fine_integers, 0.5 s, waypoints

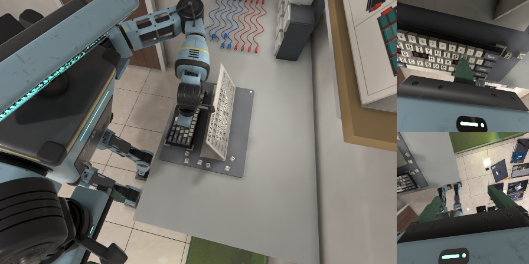R 344 -262 334, 0 0 -100, 0 -100 0, 110. L 371 157 50, -12 0 -99, 1 -100 0, 0. Base. Camera 530 -233 770, -12 46 -88, 97 24 -1
34424,-26176,33408,31411,-8,19,11000,37108,15673,4964,31358,93,-1907,0,0,0,0

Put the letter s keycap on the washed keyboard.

34366,-26175,33484,31412,-6,39,11000,38106,15405,11424,30523,-8588,-1941,2600,-6,2,1
